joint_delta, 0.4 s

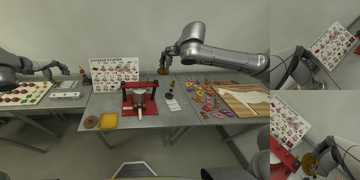R joints 69 70 -54 130 62 -81 67, 612 -208 323, 1 0 -100, 99 15 1, 21, tips 15 31 134, 25 68 136, 6 68 135, -11 46 60. L joints 50 105 -54 135 63 -38 51, 558 379 314, 17 -5 -98, -95 26 -17, 60, tips 12 -13 134, 25 -89 135, 7 -89 136, -11 -90 132. Torso joints 798. Base. Head -3 46. Camera 136 -4 637, 69 -4 -72, -5 -100 0

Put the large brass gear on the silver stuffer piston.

R560368460477469449551486t502520494i498489497m500490496r500500500 L499502500501500502501500t500501500m500499500r500500500 B500500500
